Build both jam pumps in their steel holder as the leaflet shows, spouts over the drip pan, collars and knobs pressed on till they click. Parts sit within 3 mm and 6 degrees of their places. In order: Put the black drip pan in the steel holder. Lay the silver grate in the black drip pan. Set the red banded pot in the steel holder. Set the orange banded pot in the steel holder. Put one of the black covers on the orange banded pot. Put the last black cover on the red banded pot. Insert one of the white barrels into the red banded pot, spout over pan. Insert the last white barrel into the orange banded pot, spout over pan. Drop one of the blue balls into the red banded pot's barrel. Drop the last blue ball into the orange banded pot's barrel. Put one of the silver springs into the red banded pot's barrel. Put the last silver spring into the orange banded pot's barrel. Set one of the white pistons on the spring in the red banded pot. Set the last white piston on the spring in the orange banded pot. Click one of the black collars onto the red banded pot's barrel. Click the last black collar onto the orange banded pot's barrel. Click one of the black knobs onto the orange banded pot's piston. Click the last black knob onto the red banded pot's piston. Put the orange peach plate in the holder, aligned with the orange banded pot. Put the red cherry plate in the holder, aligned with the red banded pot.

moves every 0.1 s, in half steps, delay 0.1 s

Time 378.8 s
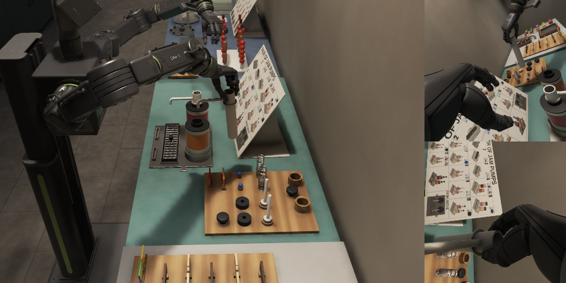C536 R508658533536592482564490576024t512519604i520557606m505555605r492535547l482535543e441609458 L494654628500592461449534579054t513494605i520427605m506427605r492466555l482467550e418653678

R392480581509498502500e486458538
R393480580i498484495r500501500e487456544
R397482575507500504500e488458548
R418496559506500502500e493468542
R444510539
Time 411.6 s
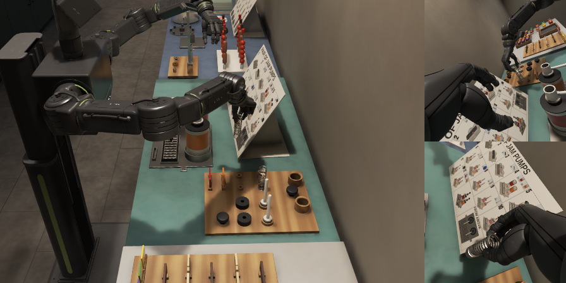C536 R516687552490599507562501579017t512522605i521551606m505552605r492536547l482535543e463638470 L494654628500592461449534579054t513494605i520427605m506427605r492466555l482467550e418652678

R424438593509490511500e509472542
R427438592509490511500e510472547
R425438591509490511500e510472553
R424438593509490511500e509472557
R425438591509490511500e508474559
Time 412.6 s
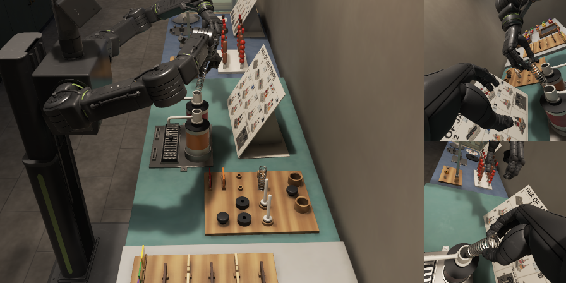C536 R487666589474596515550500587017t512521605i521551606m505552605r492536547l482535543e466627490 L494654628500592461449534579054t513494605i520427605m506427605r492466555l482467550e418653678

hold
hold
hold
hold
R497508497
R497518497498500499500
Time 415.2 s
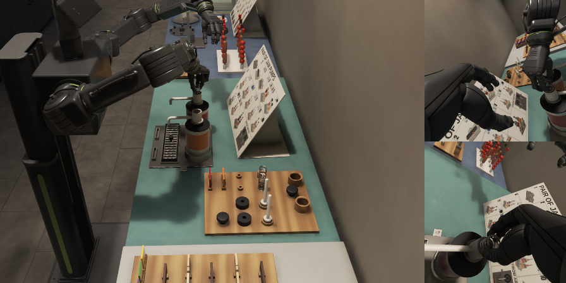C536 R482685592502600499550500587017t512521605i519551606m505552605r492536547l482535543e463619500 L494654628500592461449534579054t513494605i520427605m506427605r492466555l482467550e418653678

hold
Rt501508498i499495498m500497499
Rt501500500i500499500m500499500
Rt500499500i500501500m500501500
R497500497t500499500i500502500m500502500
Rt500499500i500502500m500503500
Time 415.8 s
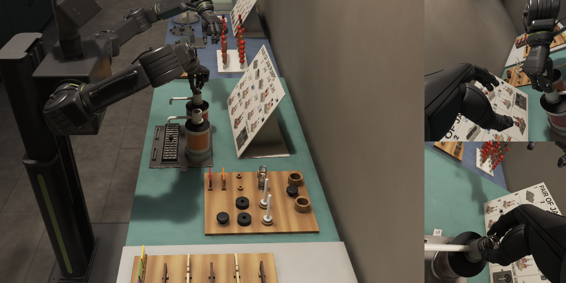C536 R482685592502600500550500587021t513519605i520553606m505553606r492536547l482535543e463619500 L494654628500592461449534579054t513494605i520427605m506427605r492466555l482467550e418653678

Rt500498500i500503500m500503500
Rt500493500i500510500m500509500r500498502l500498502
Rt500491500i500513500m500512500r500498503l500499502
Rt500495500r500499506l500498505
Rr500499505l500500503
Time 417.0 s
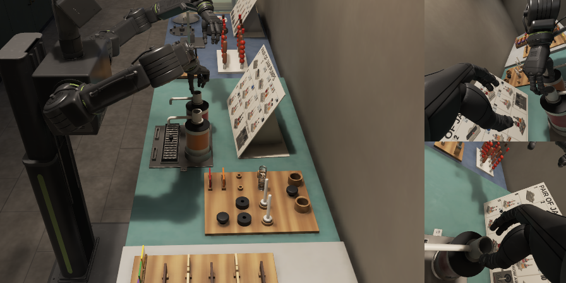C536 R482685592502600499550500587042t513512605i520566606m505567606r492534556l482533549e463619500 L494654628500592461449534579054t513494605i520427605m506427605r492466555l482467550e418653678

R545498428500514500500
R562516403500518500500e500514426
R569526391502518501500e498518419
R573530386502520501500
R572530388500520500500
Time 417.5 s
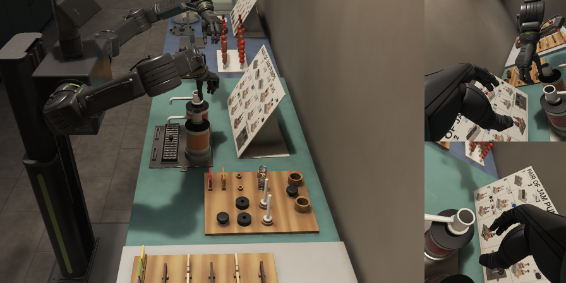C536 R492686577501600500558499582042t513512605i520566606m505567606r492534556l482533550e462620487 L494654628500592461449534579054t513494605i520427605m506427605r492466555l482467550e418653678

R573530386500520500500
R573528386500520500500e489530433
R573528386500520500500e487528439
R573530386500520500500e487528447
R572530385497520500500
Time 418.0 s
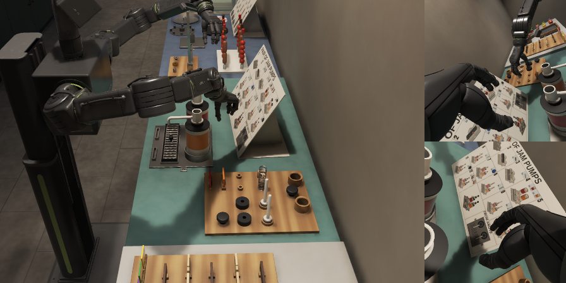C536 R510693551501600501570499571042t513512605i520566606m505567606r492534556l482533550e459628468 L494654628500592461449534579054t513494605i520427605m506427605r492466555l482467550e418653678

R573528386498520499500
R572530388500520500500
R572528388500520500500
R572530388500520500500e495536475
R572528388500520500500e497532482
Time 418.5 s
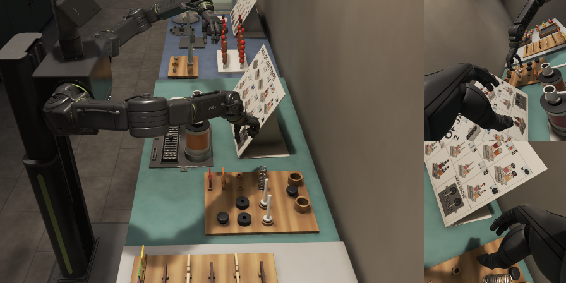C536 R524699529500600500579500561042t513512605i520566606m505567606r492534556l482533550e457634461 L494654628500592461449534579054t513494605i520427605m506427605r492466555l482467550e418653678

R560532404498516499500
R541538433498512499500
R521536463
R509522484
hold
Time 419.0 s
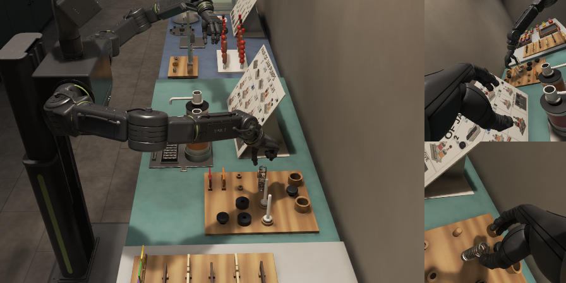C536 R536706511500600500585500553042t513512605i520566606m505567606r492534556l482533550e457641458 L494654628500592461449534579054t513494605i520427605m506427605r492466555l482467550e418653678

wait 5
R497498500
hold
hold
hold
R497512497t500505500i500494500m500494500
R497526497
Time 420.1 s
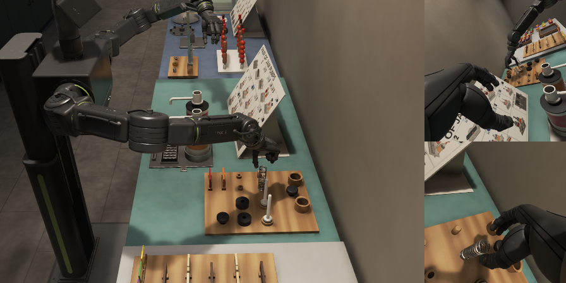C536 R537708510500600500585500552042t513512605i520566606m505567606r492534556l482533550e457642458 L494654628500592461449534579054t513494605i520427605m506427605r492466555l482467550e418653678

R497538497t500505500i500494500m500494500
R497540497t500505500i500493500m500494500
R497528497t500505500i500493500m500494500
Rt500505500i500493500m500494500
Rt500506499i500493499m500494499
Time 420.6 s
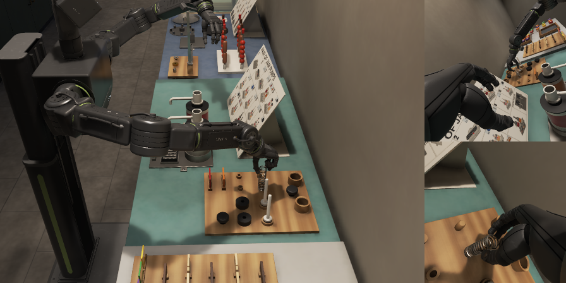C536 R537715510500600500585500552023t513520605i520555606m505556606r492534556l482533550e458646458 L494654628500592461449534579054t513494605i520427605m506427605r492466555l482467550e418653678

Rt500501499i500498499m500494499
Rt500502499i500497499m500499499
Rt501509498i499495499m500498499r500500499
Rt501515496i499493498m500496498r500500497l500500498
Rt502518495i499491497m500494497l501500498
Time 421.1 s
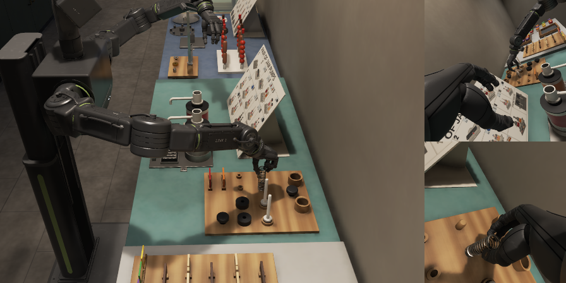C536 R537715510500600500585500552020t512520604i520552606m505553605r492534556l482533550e458646458 L494654628500592461449534579054t513494605i520427605m506427605r492466555l482467550e418653678

Rm500493497l501500498
R497496500t502516496i498491497r500500498l501500498
R498478499r500500498
R498458499r500500498l500500498
R498442499
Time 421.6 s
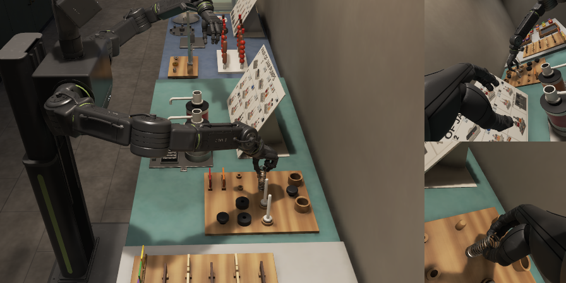C536 R537714510500600500585500552018t512522604i520552606m505553605r492533552l483533547e458645458 L494654628500592461449534579054t513494605i520427605m506427605r492466555l482467550e418653678

R496442499r500500498l500500498e496474499
R497458497e497480500
hold
R498494499t503516496r500501498l500501499
hold
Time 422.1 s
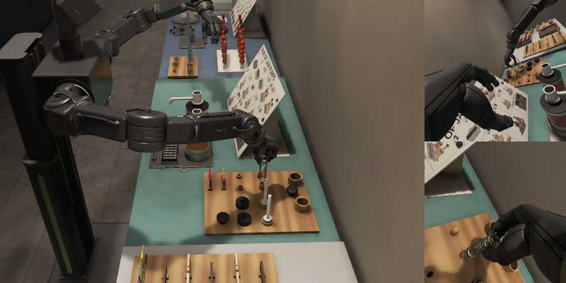C536 R537704510500600500585500552018t512522604i520552606m505553605r492533549l482533545e457641457 L494654628500592461449534579054t513494605i520427605m506427605r492466555l482467550e418652678

hold
R482484511503502503500
R465468526506502502500
R444448544509500505500
R431434557512500508500m500494498r499501499l500501499
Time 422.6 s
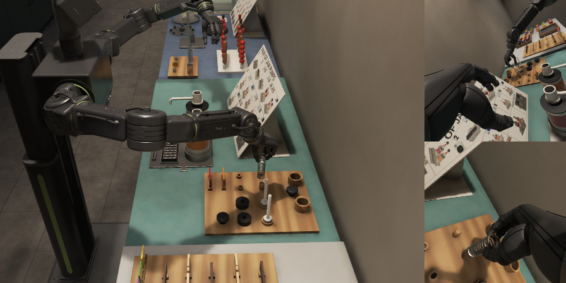C536 R534701513499600502586500551018t513522604i520552606m505553605r492534548l482534544e455638456 L494654628500592461449534579054t513494605i520427605m506427605r492466555l482467550e418652678

R420426566513500509500e480452493
R418422569513500509500
R414422571513500509500
R412424572515500510500
R411428574515498510500
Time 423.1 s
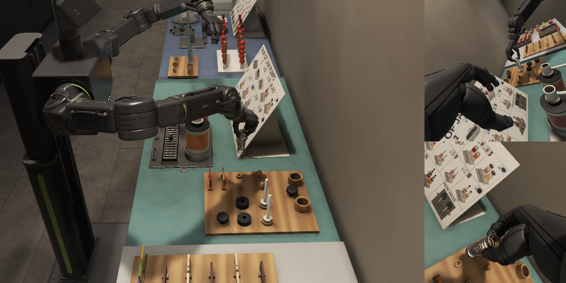C536 R517686528494599511586500551018t513522604i520552606m505553605r491535547l482535543e450628454 L494654628500592461449534579054t513494605i520427605m506427605r492466555l482467550e418653678

R411430574515498510500e486462507
R410434575513498509500e487458512
R408436577515500507500e489456517
R407438576515500507500e490458521
R412442572513500509500e492462522
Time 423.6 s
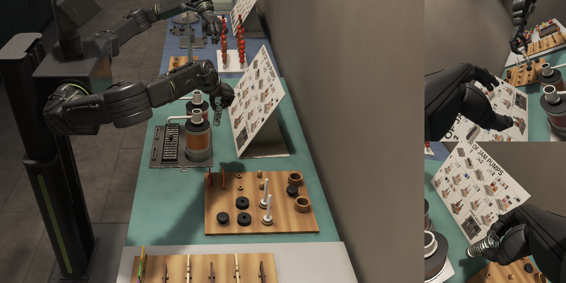C536 R500673543489597520586499551018t513522604i520552606m505553605r491535547l482535543e448620456 L494654628500592461449534579054t513494605i520427605m506427605r492466555l482467550e418653678

R428464557512500508500e497472521
R451488539508500506500e501486517
R473502519e504496508
R489504507503498503500e503500505
Re503502500
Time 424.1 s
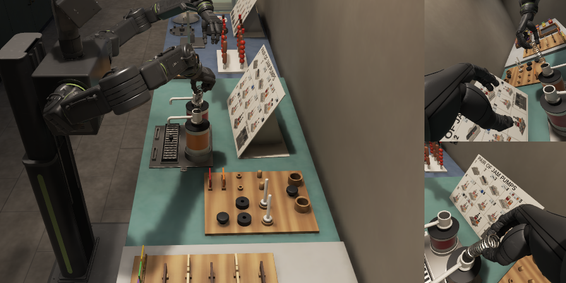C536 R486666555484595527586499551018t513522604i520552606m505553605r491535547l482535543e447614460 L494654628500592461449534579054t513494605i520427605m506427605r492466555l482467550e418653678

hold
R497498497
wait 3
R498500496
hold
hold
R497498497
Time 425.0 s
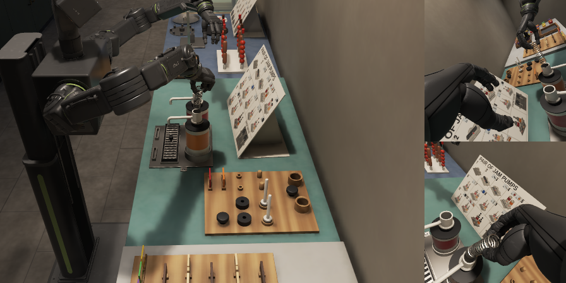C536 R486666555484595528586500552018t513522604i520552606m505553605r491535547l482535543e447615460 L494654628500592461449534579054t513494605i520427605m506427605r492466555l482467550e418653678

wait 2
R498508496
R498516496
R498520496
R500514497
R501508496498502499500
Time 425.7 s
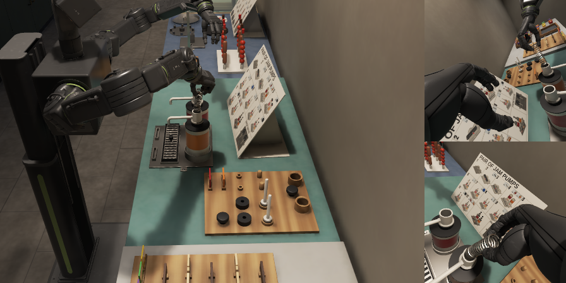C536 R486669554484595528586499552018t513522604i520552606m505553605r491535547l482535543e448616459 L494654628500592461449534579054t513494605i520427605m506427605r492466555l482467550e418653678

R500502494494502498500
R495498503487500491500
R488498514479500488500
R485498521473500482500
R483500523470500483500
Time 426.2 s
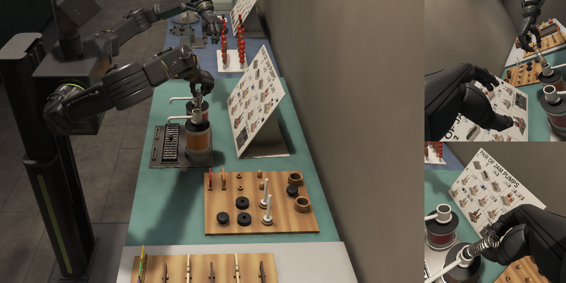C536 R486670555489597520586500551018t513522604i520552606m505553605r491535547l482535543e448613462 L494654628500592461449534579054t513494605i520427605m506427605r492466555l482467550e418653678

R482504521473500482500
R483510520476500485500e499462562
R488520514483500489500
R492528506
R494540500
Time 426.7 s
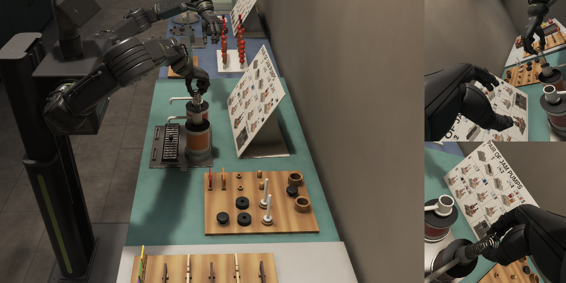C536 R483673559500600501586499551018t513522604i520552606m505553605r491535547l482535543e448604476 L494654628500592461449534579054t513494605i520427605m506427605r492466555l482467550e418652678

R497550497
R497556497
R498554499
R497536500
R497518500
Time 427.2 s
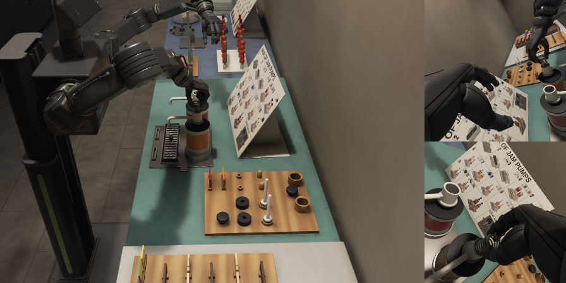C536 R483683559500600501586499551018t513522604i520552606m505553605r491535547l482535543e452608477 L494654628500592461449534579054t513494605i520427605m506427605r492466555l482467550e418652678

R497504497t504516496r500501500
hold
hold
Rt502512497i499493498m499495498
R498500499t500504499i500497499m500499499
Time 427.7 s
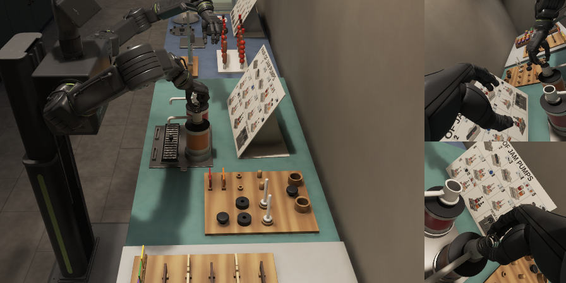C536 R483684559500600501586499551018t514522605i520552606m505552605r491536547l482535543e453609478 L494654628500592461449534579054t513494605i520427605m506427605r492466555l482467550e418652678

Rt499500500i500501500m500501500
Rt499499500m501502500
Rt500498500i499502500m500502500
Rt500498500i500502500m500502500
Rt500495500i500507500m500506500r500499501l500500501
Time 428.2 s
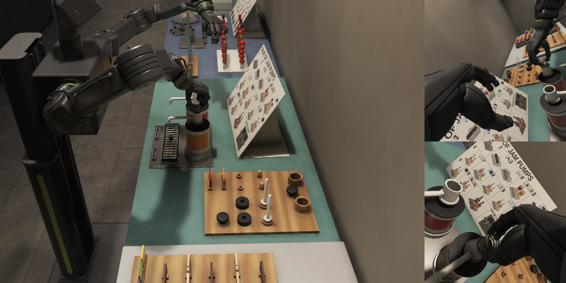C536 R483685559500600501586499551023t514519605i520555606m505555605r491536547l482535543e453609478 L494654628500592461449534579054t513494605i520427605m506427605r492466555l482467550e418652678

Rt500494499i500509499m500509500r500500503l501498502
Rt499496499r500499503l500498504
Rt499499500i500504500r500499506l500499503
hold
Rr500499504l501500501
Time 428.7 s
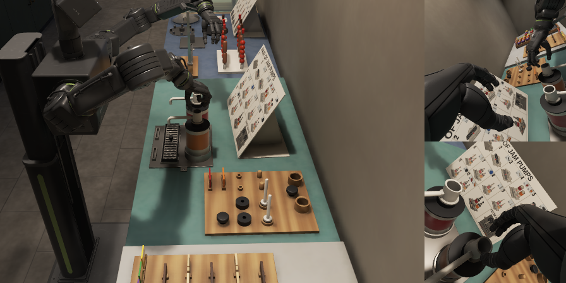C536 R483685559500600501586499551037t513514604i520564605m505564605r492534553l482533547e453609478 L494654628500592461449534579054t513494605i520427605m506427605r492466555l482467550e418652678

R498498496r500500502l501500501
R506488487500498500500l500500501e492494491
R518480473l500500501e485494474
R539488444500494500500l500500501e485510450
R560504417500492500500l500500501e486528430
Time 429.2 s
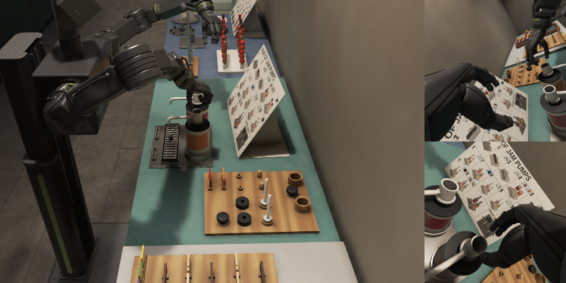C536 R486683556500600501585500552037t513515605i520564606m505564605r492534555l482533548e451609474 L494654628500592461449534579054t513494605i520427605m506427605r492466555l482467550e418653678

R576520399500488500500l500500501e488542422
R581526393500488500500l500500501e488550422
R582526391498488499500e492568420
R580526390498490499500
R580528390498490499500l501500501
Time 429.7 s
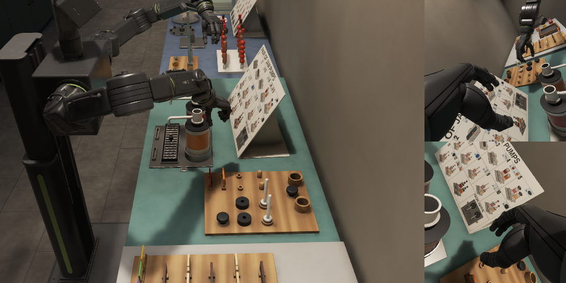C536 R504687533499600501580500560037t513515605i520564606m505564605r492534555l482533549e449621457 L494654628500592461449534579054t513494605i520427605m506427605r492466555l482467550e418653678

R580528390498488499500
R582526391498488499500
R582526391500488497500
R582526391500488497500
R579526391500488497500
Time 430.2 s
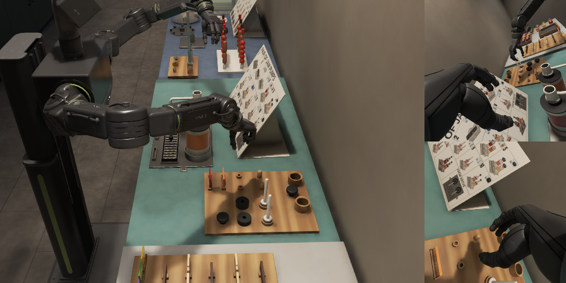C536 R522694510499600501575500567037t513515605i520564606m505564605r492534555l482533550e448635448 L494654628500592461449534579054t513494605i520427605m506427605r492466555l482467550e418653678

R578526393498488499500e517552504
R574528398497490497500e522546514
R558534423497492497500
R536538452
R517528477498496499500
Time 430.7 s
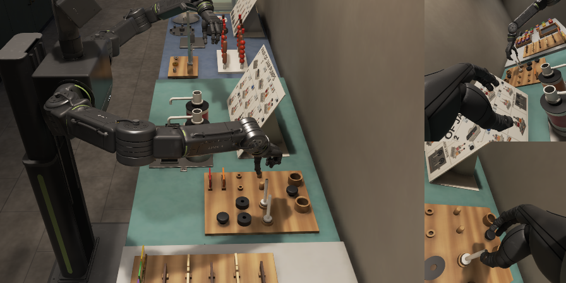C536 R536701491499600501570500572037t513515605i520564606m505564605r492534555l482533550e452645450 L494654628500592461449534579054t513494605i520427605m506427605r492466555l482467550e418653678

R505514491
hold
hold
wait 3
R499498502
hold
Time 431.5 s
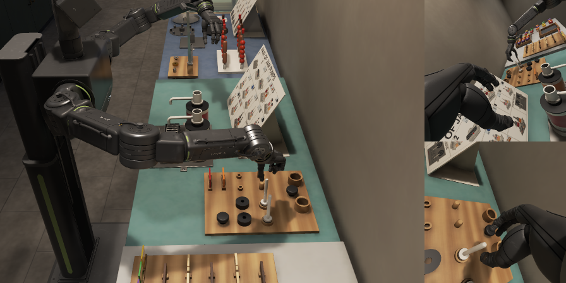C536 R537703490500600500569500572037t513515605i520564606m505564605r492534555l482533550e452646450 L494654628500592461449534579054t513494605i520427605m506427605r492466555l482467550e418653678

hold
hold
R497520500t500503500i500496500m500498500
R496540499t500505500i500494500m500495500
R496556499t500505500i500494500
R497556500t500505500i500494500m500495500
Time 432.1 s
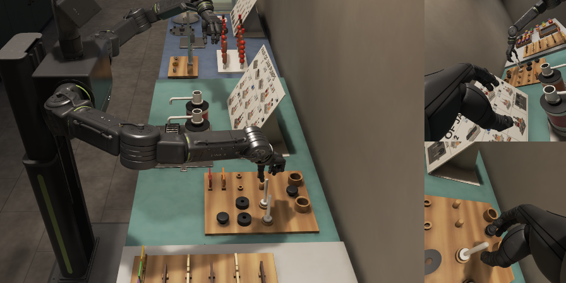C536 R537705490500600500569500572032t513517605i520561606m505562605r492534555l482533550e453648451 L494654628500592461449534579054t513494605i520427605m506427605r492466555l482467550e418653678

R497540500t500504500i500494500m500495500
Rt500505500i500494500m500495500
Rt500505500i500494500m500495500
Rt500505500i500494500m500495500
Rt500505500i500493500m500495500
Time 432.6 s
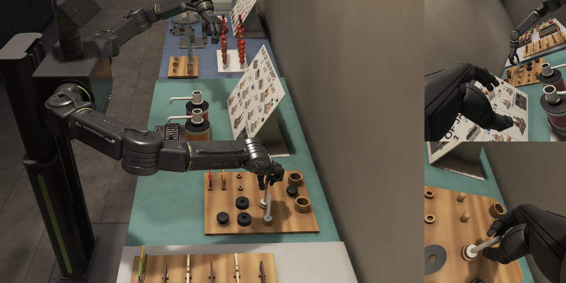C536 R537713490500600500569500572016t513524605i520552606m505554605r492534555l482533550e453652451 L494654628500592461449534579054t513494605i520427605m506427605r492466555l482467550e418653678

Rt500505500i500493500m500495500
Rt500505500i499494499m500495500
Rt500505500m500495500
Rt500501499m500499500
Rt501506498i499497499m500498499l500500499
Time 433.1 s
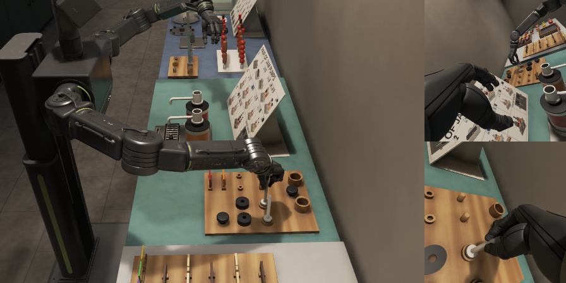C536 R537713490500600500569500572003t513529605i520543606m505547606r492534555l482533550e453652451 L494654628500592461449534579054t513494605i520427605m506427605r492466555l482467550e418653678

Rt501511496i499495498m500496497r500500498l500500498
Rt501514495i499493498m499495497
Rr500500498l501500498
R497496500t501511496m499494497r500500498l501500498
R497480500t500506498i499499499r500500498
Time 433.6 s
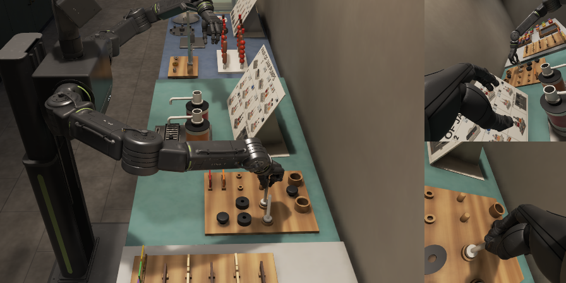C536 R537713490500600500569500572000t513533604i520540605m504548605r492534553l483533548e453652451 L494654628500592461449534579054t513494605i520427605m506427605r492466555l482467550e418653678

R498464499r500500498l500500498e499480502
R498452499r500500498l500500498e497476500
R497452500t500507498i500502501r500500498e497478500
R497466500e499484502
R497482500r500501498l500501499
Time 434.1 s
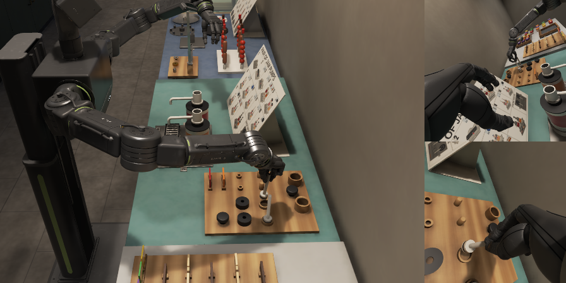C536 R537706490500600500569500572000t513532604i519538604m504548605r492534550l482533545e453648450 L494654628500592461449534579054t513494605i520427605m506427605r492466555l482467550e418653678

hold
hold
hold
R486490520t499505498i500499500r500501499l500501499
R475478542502496501500
